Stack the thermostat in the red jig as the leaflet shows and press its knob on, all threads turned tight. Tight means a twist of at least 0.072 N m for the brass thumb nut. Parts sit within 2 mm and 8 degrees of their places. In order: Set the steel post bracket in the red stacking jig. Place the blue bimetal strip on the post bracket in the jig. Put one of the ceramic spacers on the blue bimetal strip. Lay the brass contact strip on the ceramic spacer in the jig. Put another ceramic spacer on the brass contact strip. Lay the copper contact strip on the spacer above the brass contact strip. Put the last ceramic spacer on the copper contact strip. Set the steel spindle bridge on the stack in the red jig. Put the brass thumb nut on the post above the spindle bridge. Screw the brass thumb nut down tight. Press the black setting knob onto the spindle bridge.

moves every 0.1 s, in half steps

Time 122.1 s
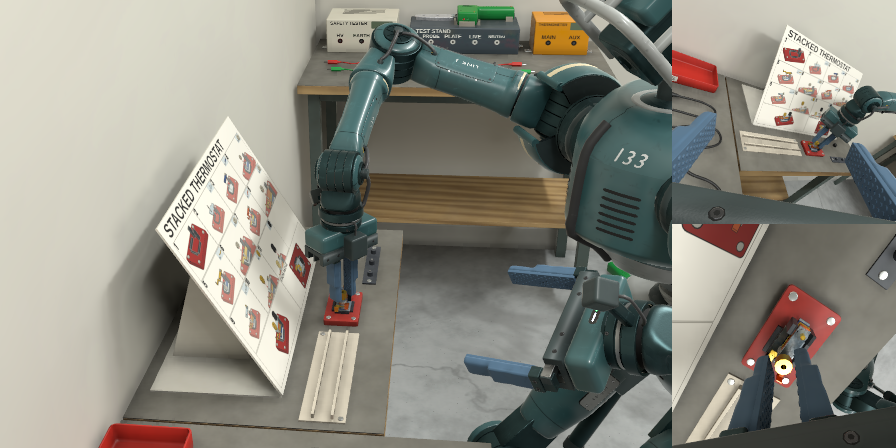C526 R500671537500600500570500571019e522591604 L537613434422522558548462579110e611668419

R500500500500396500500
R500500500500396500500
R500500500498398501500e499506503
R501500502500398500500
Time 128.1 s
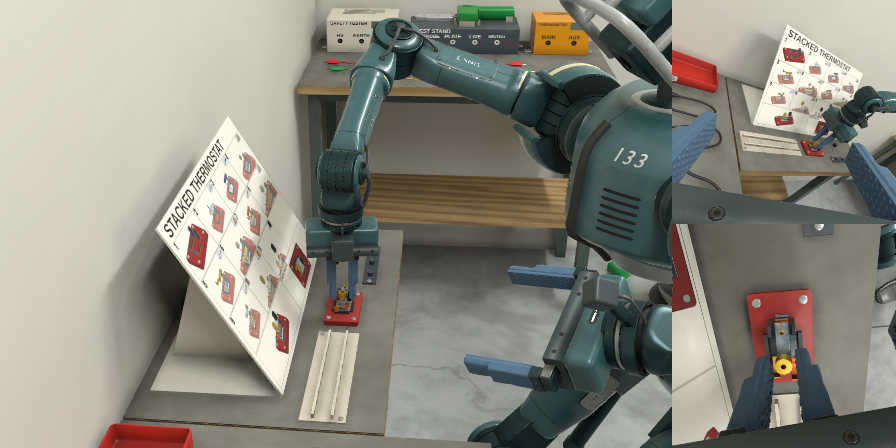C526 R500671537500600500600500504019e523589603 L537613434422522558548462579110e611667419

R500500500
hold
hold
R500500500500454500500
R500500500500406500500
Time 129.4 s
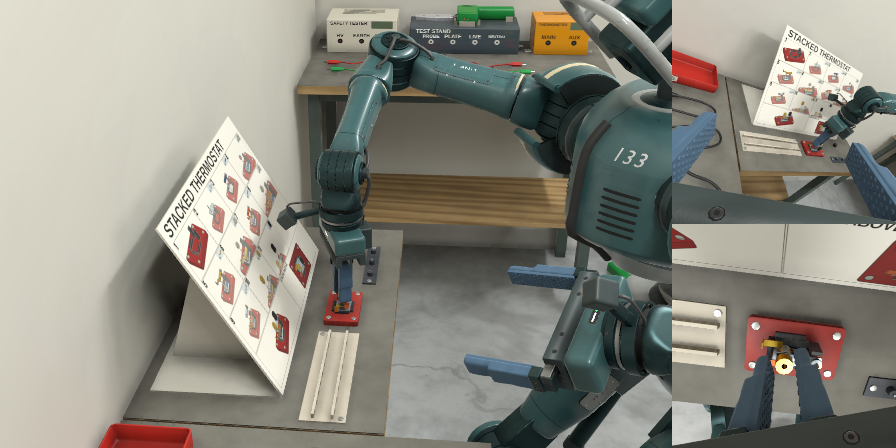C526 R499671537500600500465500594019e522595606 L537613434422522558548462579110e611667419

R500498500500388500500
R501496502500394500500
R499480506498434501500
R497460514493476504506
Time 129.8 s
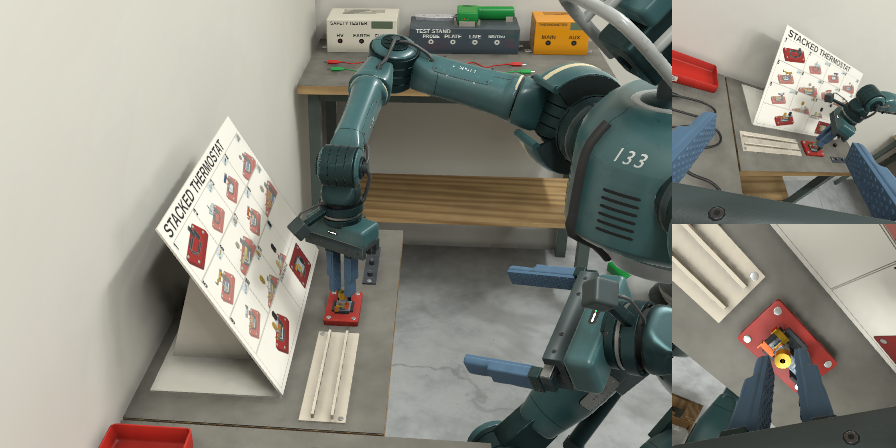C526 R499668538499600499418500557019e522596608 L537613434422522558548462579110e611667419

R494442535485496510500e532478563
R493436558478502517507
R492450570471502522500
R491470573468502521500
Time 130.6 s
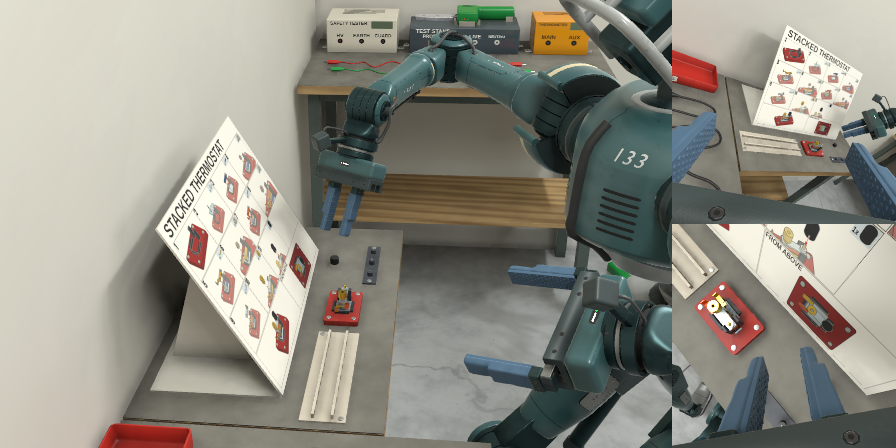C526 R496657566471587460419500558029e552605648 L537613434422522558548462579110e611668419

R492558563475500517500
R496572551481500515500
R497564535486502512500
R497542524490502507500
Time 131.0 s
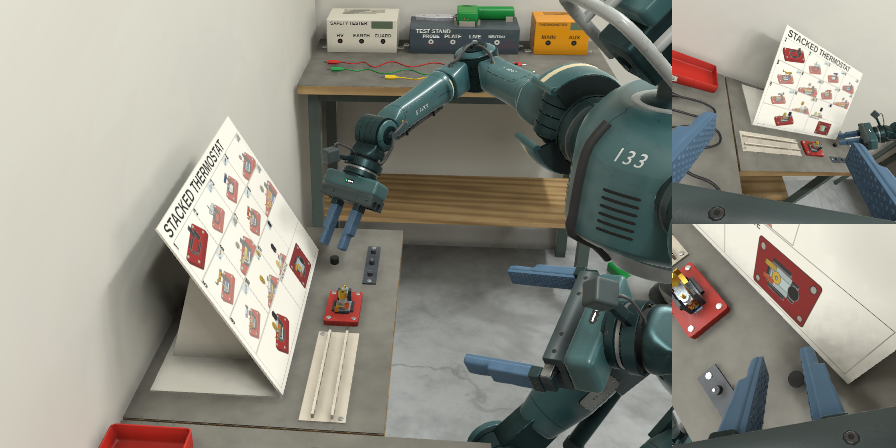C526 R495670576463577449419500559029e567613655 L537613434422522558548462579110e611668419

R499520513
R501506504
hold
R499500498500500500500
hold
R500500500
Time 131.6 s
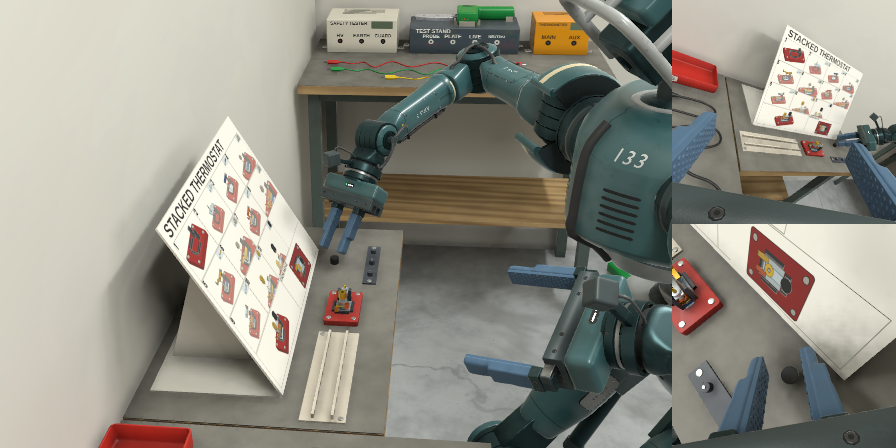C526 R494672577462577448419500559029e569614656 L537613434422522558548462579110e611668419

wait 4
R501500502
hold
hold
hold
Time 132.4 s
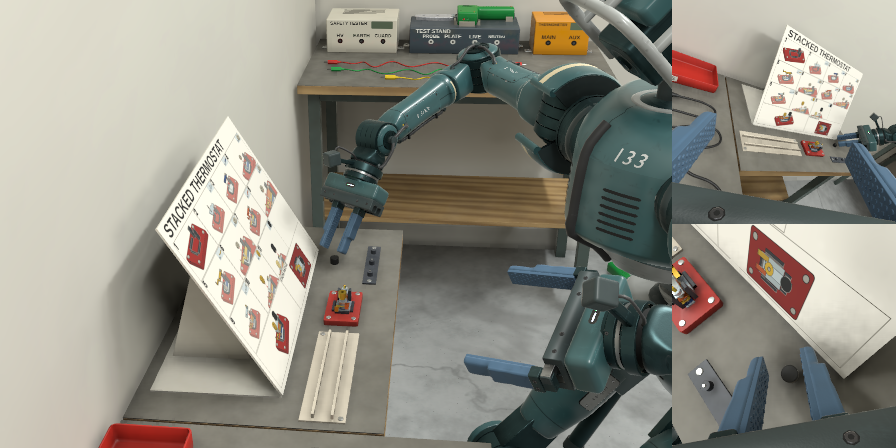C526 R495672577462577448419500559029e569614656 L537613434422522558548462579110e611668419

R499512498500500500494
R499524498
R499526498
R499518498
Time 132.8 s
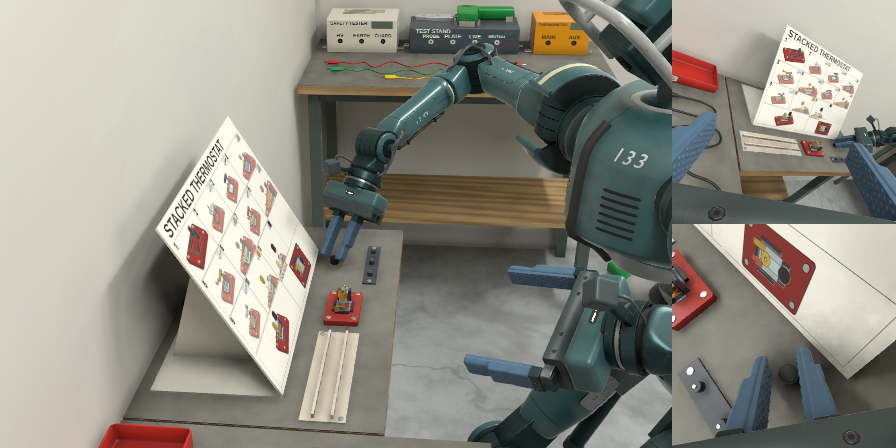C526 R494676577462577448419500559023e568614655 L537613434422522558548462579110e611668419

R500510500
hold
hold
R498500501500500500487
hold
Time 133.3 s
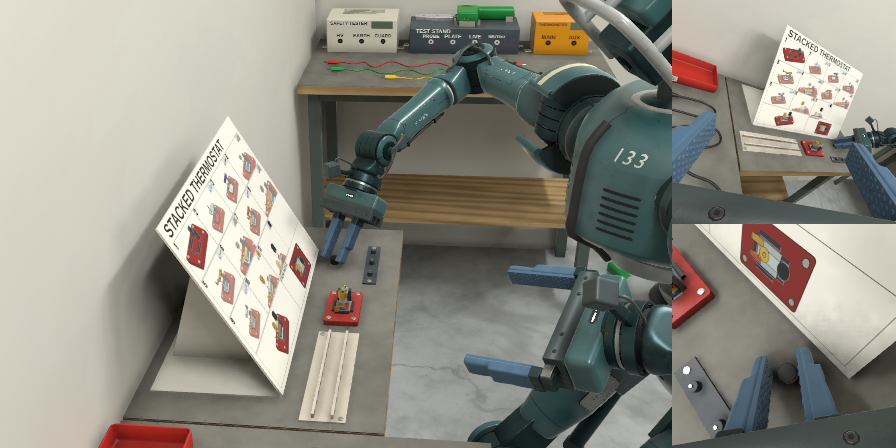C526 R494677577462577448419500559020e567614655 L537613434422522558548462579110e611668419

R500500500
hold
hold
hold
R500486500
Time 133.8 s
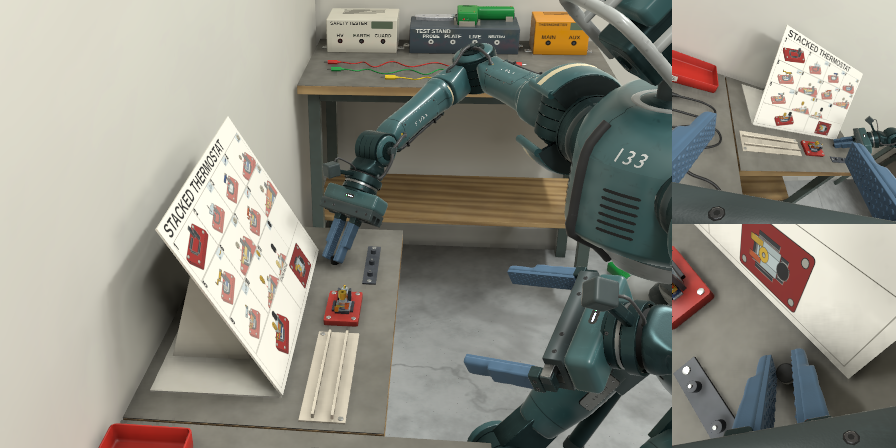C526 R494677577462577448419500559015e567614655 L537613434422522558548462579110e611668419

R501470497
R503464486500496500500
R508468468500492500500
R512472439500484500500
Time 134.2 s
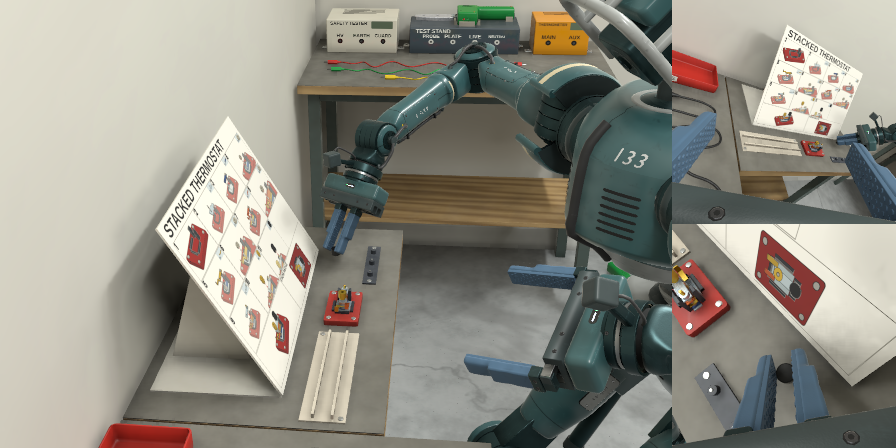C526 R495670574464577447417500556015e567613655 L537613434422522558548462579110e611668419

R517478417500480500500
R522482406500476500500e434476469 Le498500501
R522484406500476500500
R516484422500480500500
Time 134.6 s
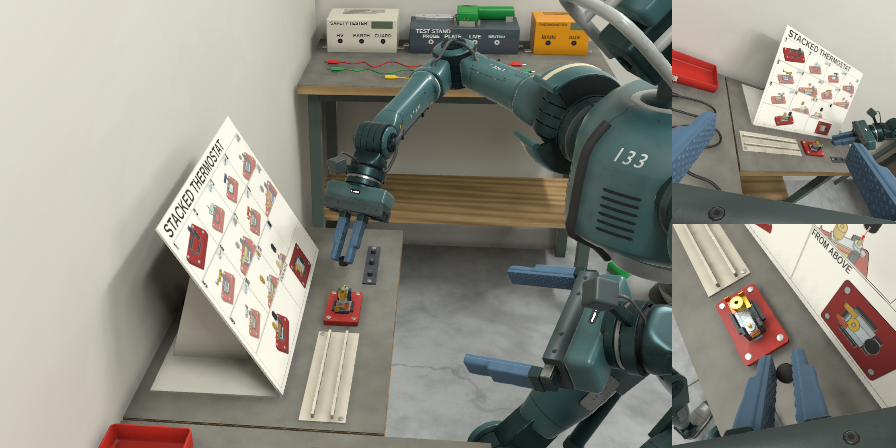C526 R499666555473577442409500542015e554609649 L537613434422522558548462579110e611668419

R514490442499486498500
R509494467498492501500
R504498485
hold
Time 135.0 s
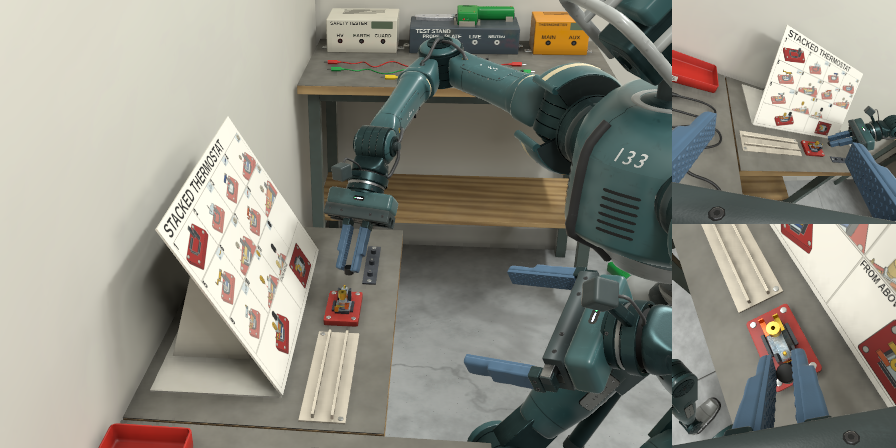C526 R501665547477577440407500536015e548607645 L537613434422522558548462579110e611668419

hold
hold
R500500500
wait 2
R497500492
R494502484
R492504481
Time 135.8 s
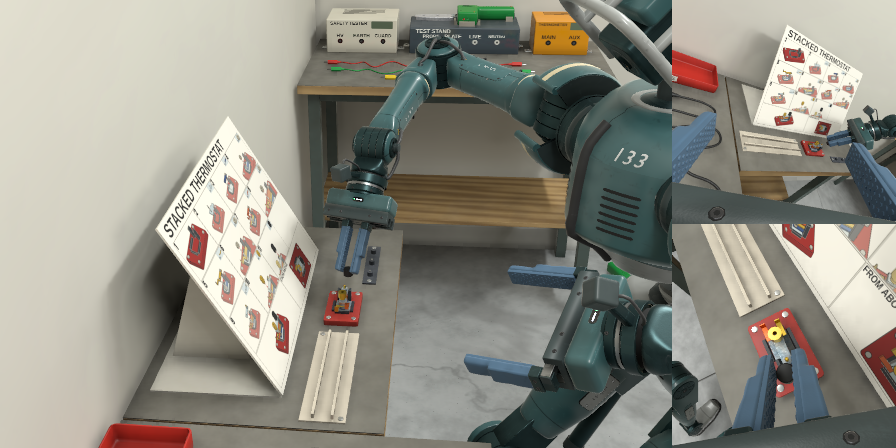C526 R501665545477577440407500536015e546607644 L537613434422522558548462579110e611668419

R492504484
R494504487
R496506491
R498506494
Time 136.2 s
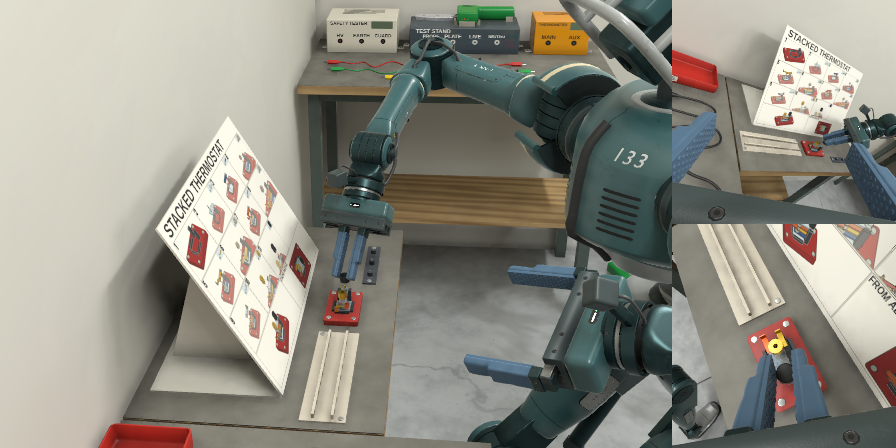C526 R500666542477577440407500536015e543607641 L537613434422522558548462579110e611668419

R499508498
R500508500
R500508500
R500508500
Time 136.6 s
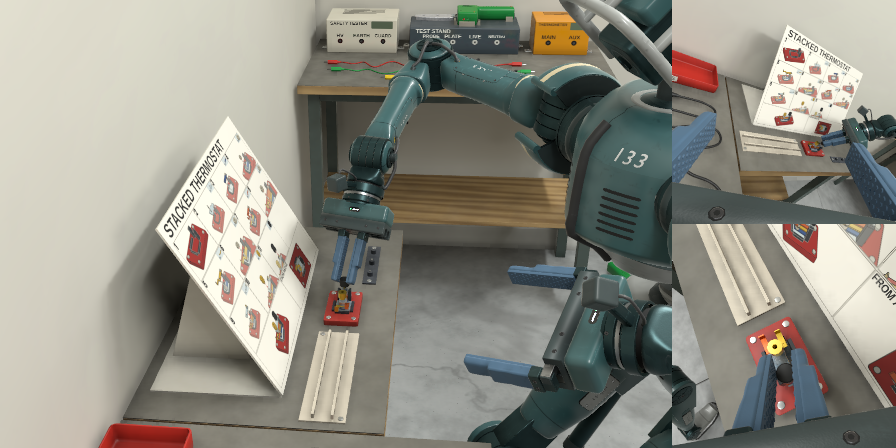C526 R499668542477576440407500536015e543607641 L537613434422522558548462579110e611668419

R500508500
R501508502502500499500
hold
hold
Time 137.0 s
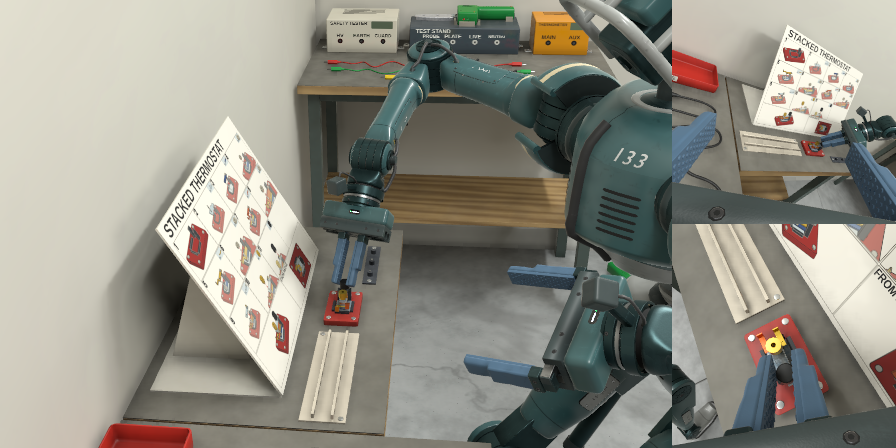C526 R500669542477577440407500536015e543607641 L537613434422522558548462579110e611668419

R500500500
hold
hold
R500506500
R500510500
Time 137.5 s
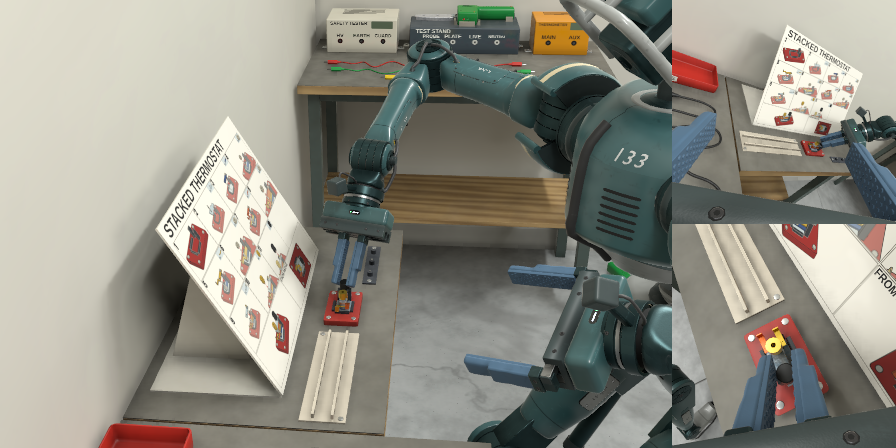C526 R500669542477577440407500536015e542607641 L537613434422522558548462579110e611668419

R500516500
R500522500
R500524500
R500524500
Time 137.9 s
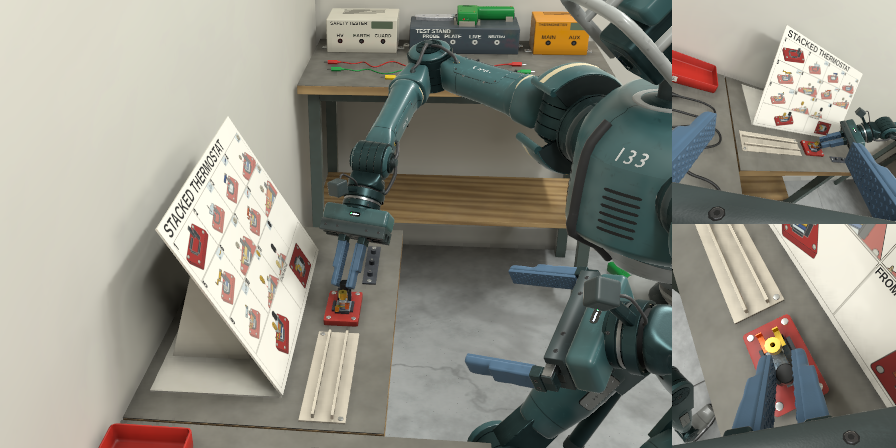C526 R499669541476576439407499536015e543608641 L538613434422522558548462579110e611668419

hold
hold
L497500499
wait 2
R501514502
R501508502
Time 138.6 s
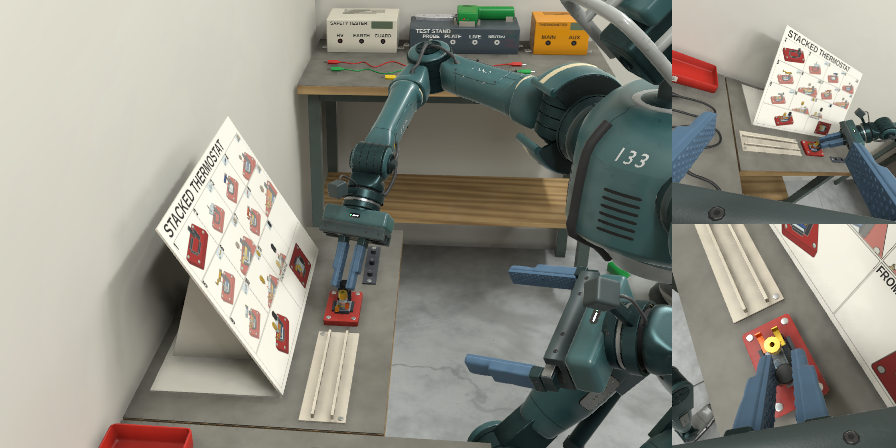C526 R499670541476576439407499536015e542608641 L537613434422522558548462579110e611668419

R501504502e497494495
R501500502e498492497
R501496502e500494500
hold
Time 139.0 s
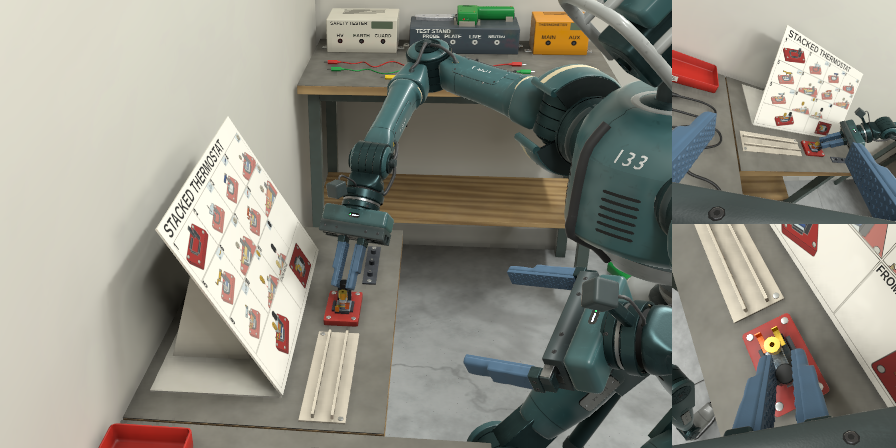C526 R499670541477577440407500536015e542607640 L537613433422522558548462579110e611668419

R501496502
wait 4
R501500502
R501502502
R501504502
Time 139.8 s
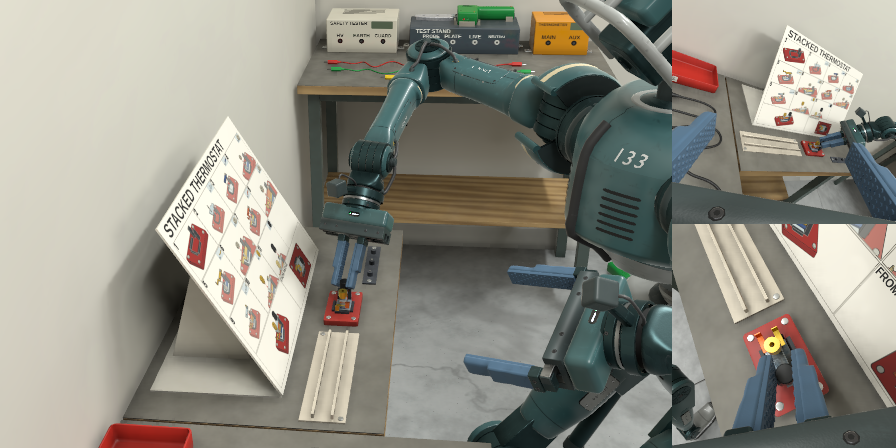C526 R499670541477577440407500536015e542607640 L537613434422522558548462579110e611668419

R501506502500500500510
R501504502500500500506
hold
hold
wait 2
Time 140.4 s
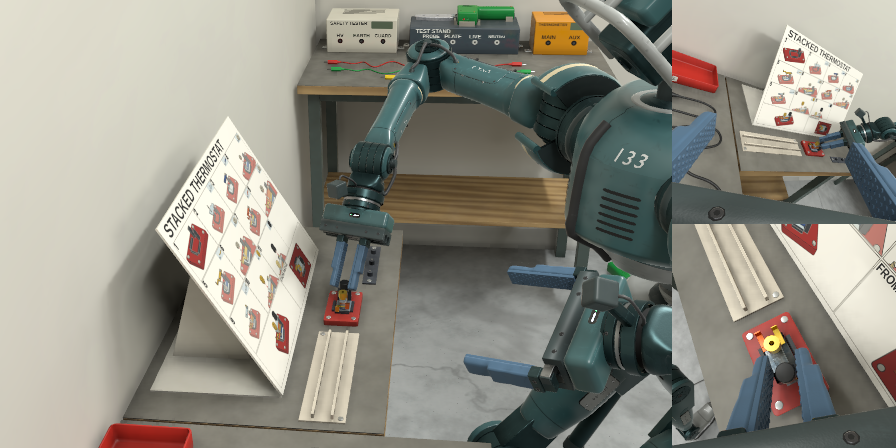C526 R500670542477577440407500536021e542607640 L537613434422522558548462579110e611668419

R502484506
R506464513502500499513
R517442522500500500500
R526428528500500500518
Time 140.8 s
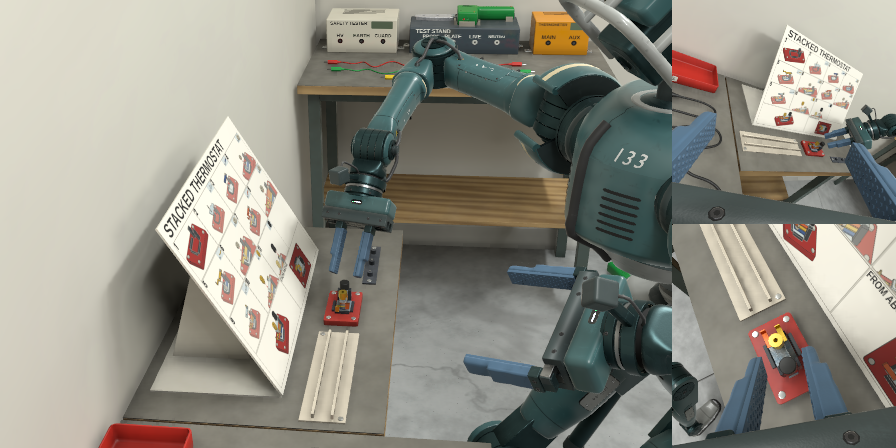C526 R501663544477577440407500536034e546606644 L537613434422522558548462579110e611668419

R529420533
R531422532499500498508
R525438527
R518456519
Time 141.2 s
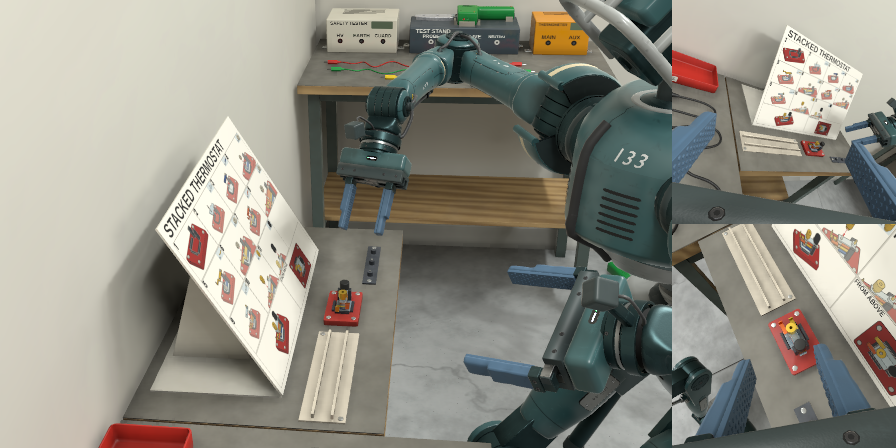C526 R508648551477577440407500536051e556607650 L537613434422522558548462579110e611668419

R508476509
R504492502
hold
hold
